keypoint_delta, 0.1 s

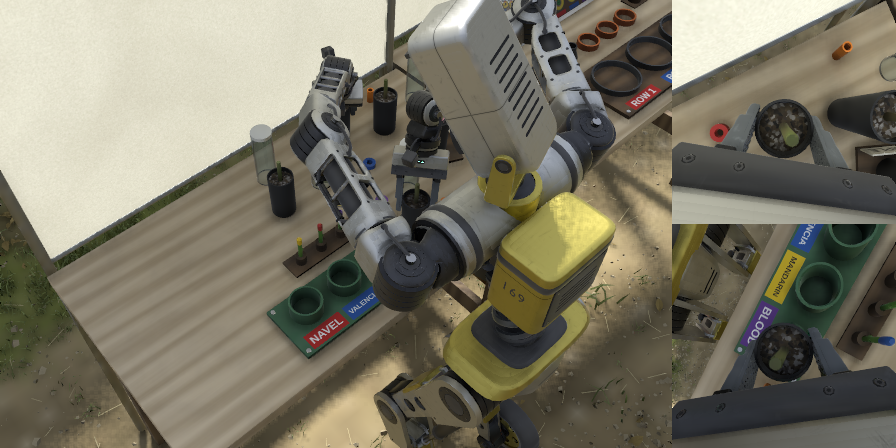R 135 1158 971, -7 90 -43, -99 0 16, 57. L -25 1169 1277, -1 90 43, 100 0 1, 57. Base. Camera 1261, -2 78 62, 100 3 0

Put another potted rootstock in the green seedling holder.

R500501500517500497483500503 L500493500496500500505500500 B500500500
